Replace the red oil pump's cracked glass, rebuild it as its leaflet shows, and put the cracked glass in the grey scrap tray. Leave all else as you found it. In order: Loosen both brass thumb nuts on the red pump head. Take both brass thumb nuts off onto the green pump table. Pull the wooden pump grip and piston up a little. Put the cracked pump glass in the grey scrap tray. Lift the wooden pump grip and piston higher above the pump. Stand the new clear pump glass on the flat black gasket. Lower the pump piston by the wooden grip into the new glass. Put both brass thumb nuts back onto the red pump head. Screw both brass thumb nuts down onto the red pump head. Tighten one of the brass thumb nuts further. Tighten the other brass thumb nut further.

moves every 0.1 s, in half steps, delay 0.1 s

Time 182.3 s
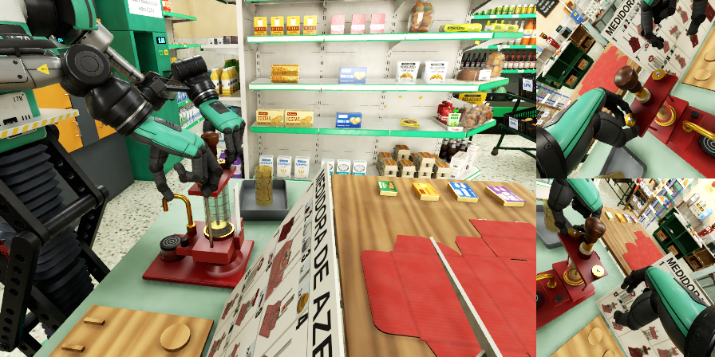C525 R466557361500600500595499532044t515517624i524576625m506577625r490540566l478539560e378502298 L474563412500600500420500560017t524474624i524434625m505452619r490458556l478458551e408535495

Lt497505500i499491500m501482504r500500503l501502502
Lt493509501i500486500m502472506r500501504l500501503
Lt491507501i500489500m501469505r501503505l501502505
Lt494503500i501497500m500487502r500501506l500500504
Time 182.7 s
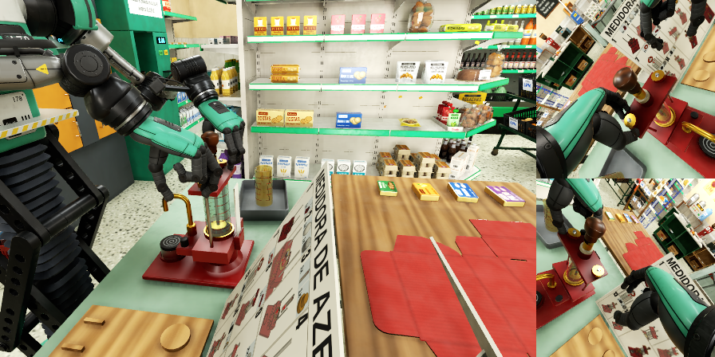C525 R466557361500600501595499532044t515517624i524576625m506577625r490540566l478539560e378502298 L473563411500600500420500561043t519481624i523421625m507425624r490459560l478460554e409535495

Lt497500500i501504500m499500501l500501502
Li501506500r500499503l500500502
Lt499499500i500504500r500500502
Lr500500502l501500502
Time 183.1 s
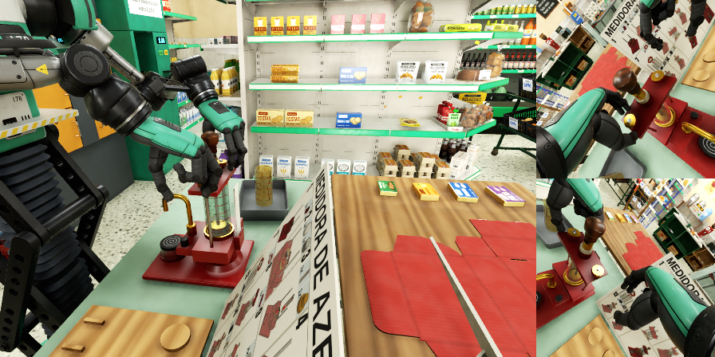C525 R466557361500600501595499532044t515517624i524576625m506577625r490540566l478539560e378502298 L473563411500600500420500561041t516481624i524425625m506425625r490459565l478460558e409535495

L500500500500492500500
L500500500500476500500
L498500499500456500500l500501501
L496500501502436501500
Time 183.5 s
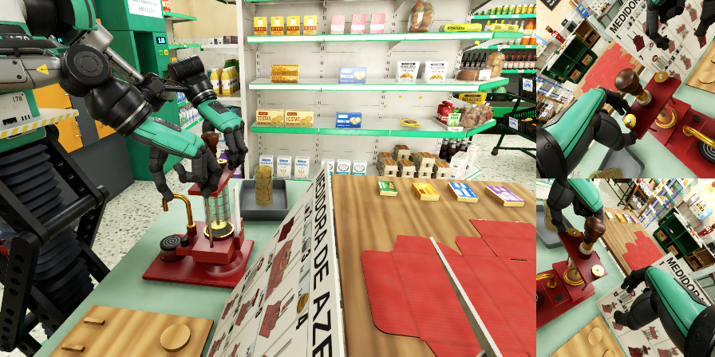C525 R466557361500600501595499532044t515517624i524576625m506577625r490540566l478539560e378502298 L473563411500600500412500547040t515481624i524426625m506425625r490459566l479461559e408537492

L496500501500424500500
L496500499500422500500
L498500499500430500500
L498500499503446499500
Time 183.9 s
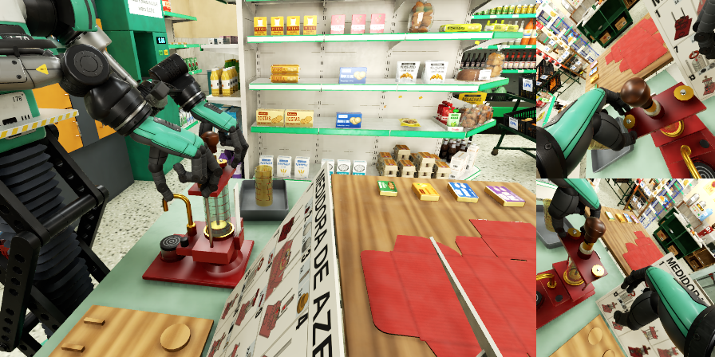C525 R466557361500600501595499532044t515517624i524576625m506577625r490540566l478539560e378502298 L473563411500600499400500496040t515481624i524426625m506425625r490460566l478461559e406541481

L498500499503466499500t500495500i500506500m500506500
L498498499502484501500t500490500i500511500m500511500
Lt500489500i500512500m500512500
Lt500493501i500512500m500512500
